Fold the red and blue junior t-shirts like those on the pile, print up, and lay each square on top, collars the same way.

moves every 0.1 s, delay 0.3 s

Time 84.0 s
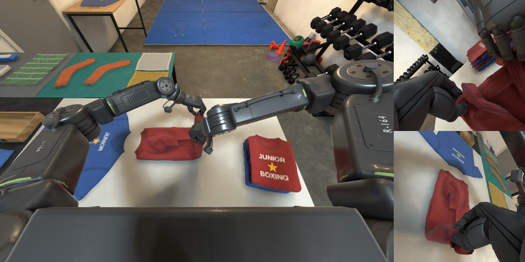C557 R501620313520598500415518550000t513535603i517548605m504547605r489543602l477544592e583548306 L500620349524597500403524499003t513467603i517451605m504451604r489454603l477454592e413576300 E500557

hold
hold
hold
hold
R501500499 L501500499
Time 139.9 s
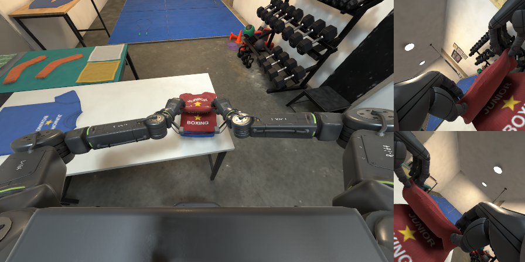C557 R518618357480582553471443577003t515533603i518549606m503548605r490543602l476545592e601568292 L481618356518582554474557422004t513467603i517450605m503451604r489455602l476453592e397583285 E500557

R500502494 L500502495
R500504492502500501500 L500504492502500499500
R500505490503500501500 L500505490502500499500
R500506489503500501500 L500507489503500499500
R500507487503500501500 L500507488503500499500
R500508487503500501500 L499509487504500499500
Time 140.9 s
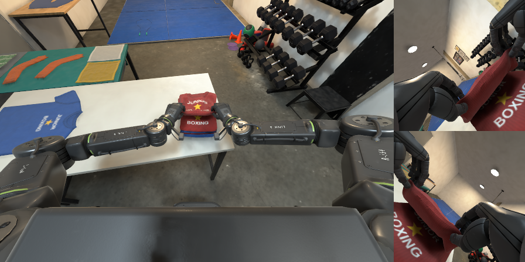C557 R518621352478579557472439574003t515533603i518549606m503548605r490543602l476545592e602574289 L481622351520579558474561425004t513467603i517450605m503451604r489455602l476453592e396588281 E500557

R501511486504500502500e500509496 L500512485503501498500
R500512486504500501500e499510496 L500511486504500498500
R500512486503500501500 L499511486504500499500
R500511487503500501500 L499511487504500499500
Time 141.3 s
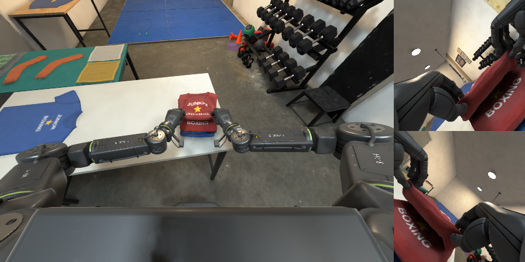C557 R519625348477576561473435571003t515533603i518549606m503548605r490543602l476545592e603577287 L481625347521576561475565428004t513467603i517450605m503451604r489455602l476453592e396592278 E500557

R500510488503500501500 L500511488503500499500e500506495
R500510489503500501500 L500510490503500499500
R500509491503500501500 L500509491
R500508492 L500507492502500499500
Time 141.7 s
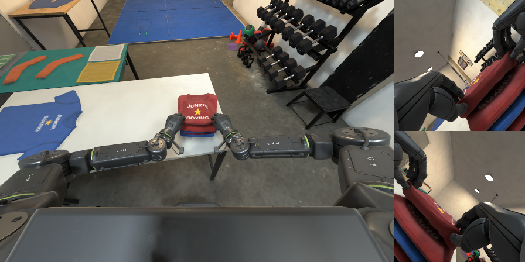C557 R519629344476574563474432569003t515533603i518549606m503548605r490543602l476545592e603581286 L481629343522573565476568431004t513467603i517450605m503451604r489455602l476453592e396595275 E500557

R500506493502500501500 L500506493
hold
L500502497
Rt499509497
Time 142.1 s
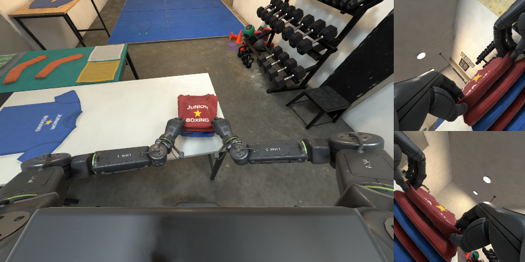C557 R519632341475571566475430567003t515533603i518549606m503548605r490543602l476545592e602584284 L481632341523571566477570433004t513467603i517450605m503451604r489455602l476453592e396596273 E500557

hold
hold
hold
hold
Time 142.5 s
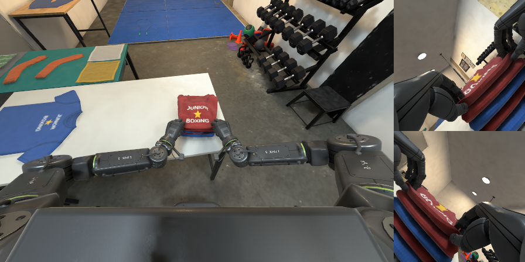C557 R519632340475571566475429566004t515533603i518550606m503548605r490543602l476545592e602584284 L481633340523571567477570433004t514467603i517450605m503451604r489455602l476453592e396597273 E500557

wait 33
Rt498508498i499493498
Rt498503499i499496498m500499499r500503501l500503500
Rt497497501i500500499m500502500r500507501l501506500 Lt500494498i500505499m500502500
Rt498495500i500501499m500503500r500508500l500506500 L500499498t500499500i500502500m500500501r500497500l500497500
R500499498t498495500i500502500m500503500l500506500 Lt499504501i500500501m500499501r500494500l500495500
Rt498497500i500501500m500501500r500502500l500503500 Lt499504501l500495500
Rt499496500i500503500m500503500r500504500l500505500 Lt499508501i500496500m500495500r500493500l500493500
Lt499508501i500496499
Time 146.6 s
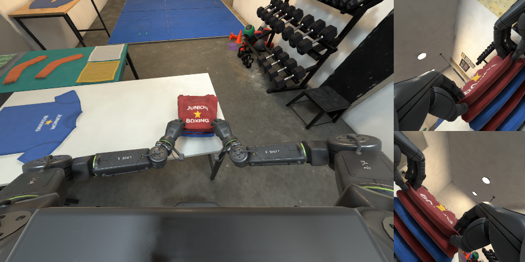C557 R519633340475571566475429566009t513529604i518551605m503550605r490550602l477550592e602584284 L481633340523571567477570433005t513468604i518450605m503450605r489454602l476452592e396597273 E500557

Rt500498500 Lt500505500m500496500
Lt500499500i500500499m501500500r500500501l501500500
Rt500498500i500503500m500503500r500503500l500503500 Lt500502500i500497500m500498500r500497500l501497500
L500499498t500502500
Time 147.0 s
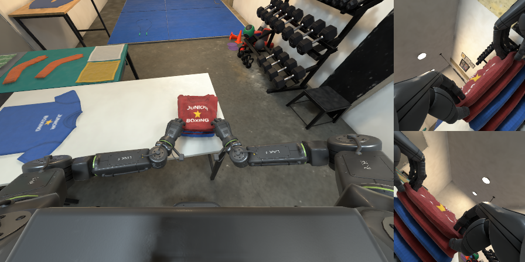C557 R519632340475571566475429566016t512525604i518553605m503553605r490554602l477555592e602584284 L481633340523571567477570433017t512476605i518446605m503446605r489446602l476444592e396597273 E500557

Ll500497500
Lt501500500i500500501r501500500l500499500
R500500498t501497500i500503500m500503500r500503500l500503500 Lt500503500i500497500m500497500r500497500l500497500
Lt500503500
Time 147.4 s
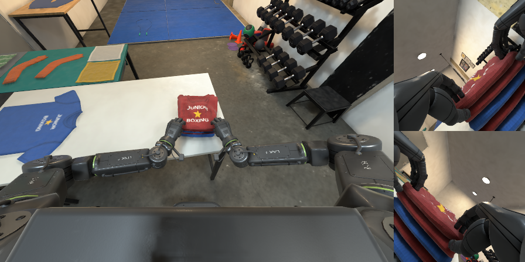C557 R519632340475571566475429566021t512523604i518556605m503556605r490557602l476558592e602584284 L481632339523571567477570433022t512478605i518443605m503444605r489443602l477442592e396597273 E500557

hold
Rt500499500 Lt500500499i500501500m501500500r500500501l499500500
R500499499t500496500i500503500m500503500r500503500l500503500 Lt500503500i500497500m500497500r500497500l500497500
Rm500503500
L500499498
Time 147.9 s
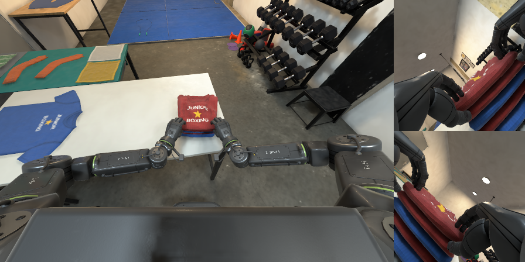C557 R519633340475571566475429566026t513520604i518559605m503559605r490560602l476561592e602584284 L481632339523571567477570433026t512480604i518441605m504441605r489440602l477439592e396597273 E500557

Lt500501500i500500501m500499500r501500500l500499500
R500499498t500496500i500503500m500503500r500503500l501503500 Lt500504500i500497500m500497500r500497500l500497500
Rt500497500m500503500 Ll500497500
hold
Rl500501500 Lt501500500i500501500m500500499r500500501l500500499
